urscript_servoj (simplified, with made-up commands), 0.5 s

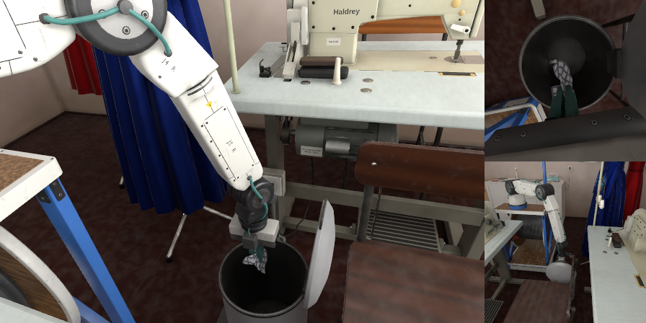R joints -54 82 80 0 18 -36, 590 461 421, 0 0 -100, 100 0 0, 4. Camera 792 -33 1085, -33 76 -56, 94 33 -9
servoj([-0.9445, 1.4292, 1.3913, 0.0010, 0.3214, -0.6266])
rq_move(247)

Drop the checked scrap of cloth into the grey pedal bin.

servoj([-0.9451, 1.4168, 1.4026, -0.0027, 0.3223, -0.6222])
rq_move(154)
